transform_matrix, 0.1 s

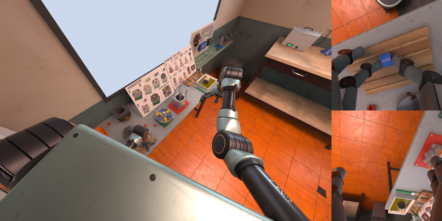R 637 -63 291, 9 2 -100, 2 100 2, 126, tips 0 -75 146, 12 74 147, -12 74 147. L 282 260 36, 0 0 -100, -72 69 0, 27, tips 0 17 146, 12 -41 146, -12 -14 147. Base. Camera 118 30 854, 51 23 -83, 41 -91 0
right matrix: -0.995 0.023 0.094 0.637 0.025 0.999 0.022 -0.063 -0.093 0.024 -0.995 0.291; gripper: 0.126; thumb: 0.000 -0.075 0.146; index: 0.012 0.074 0.147; middle: -0.012 0.074 0.147
left matrix: -0.693 -0.721 0.001 0.282 -0.721 0.693 0.001 0.260 -0.002 0.000 -1.000 0.036; gripper: 0.027; thumb: 0.000 0.017 0.146; index: 0.012 -0.041 0.146; middle: -0.012 -0.014 0.147
base: 0.000 0.000 0.000

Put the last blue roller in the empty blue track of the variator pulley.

left gripper: 0.023; thumb: 0.000 0.013 0.144; middle: -0.012 -0.010 0.147
